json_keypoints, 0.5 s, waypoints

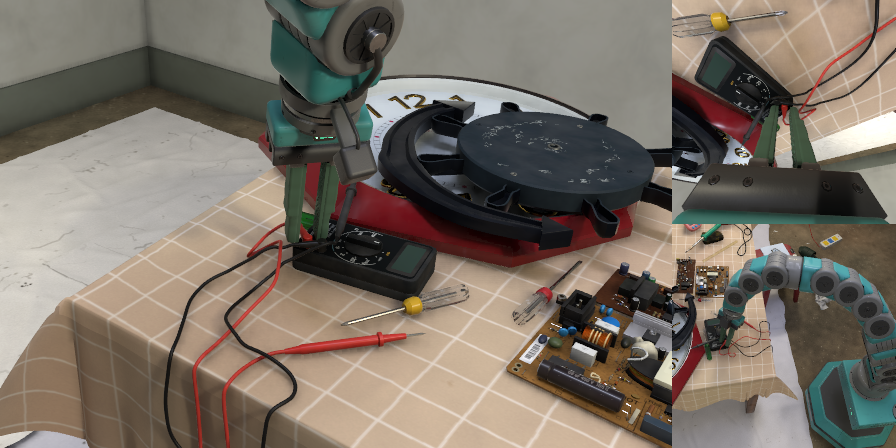R 646 -134 43, 19 22 -96, -76 65 -1, 15. Camera 155 -495 403, 72 48 -50, 58 -82 4
{"arm": {"points": [622.7, -160.0, 158.2, 659.0, -145.3, 43.5, 632.1, -122.5, 43.3]}}

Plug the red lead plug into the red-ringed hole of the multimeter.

{"arm": {"points": [619.7, -156.7, 193.1, 668.9, -155.1, 78.9, 619.5, -112.4, 76.9]}}
